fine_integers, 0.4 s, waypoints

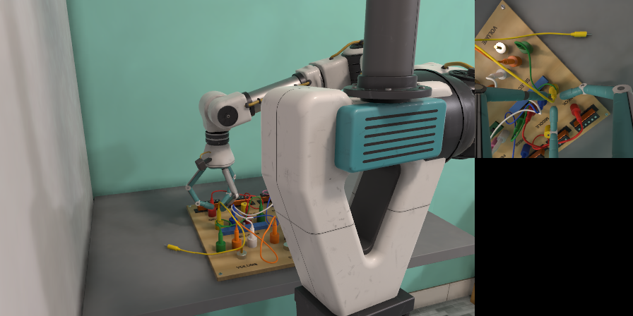R 538 -26 50, 0 0 -100, 99 13 0, 24, tips 0 -19 168, 16 9 168, -16 9 168. Base. Camera -316 320 516, 86 -40 -31, -43 -90 -1
53753,-2576,5041,-20726,-23608,20,2438,0,-1873,16792,1636,925,16808,-1586,903,16771,0,0,0

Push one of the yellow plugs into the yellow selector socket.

53931,-2342,1509,-20435,-23900,-24,2486,0,-1893,16804,1612,987,16844,-1611,908,16784,-20,-3,0
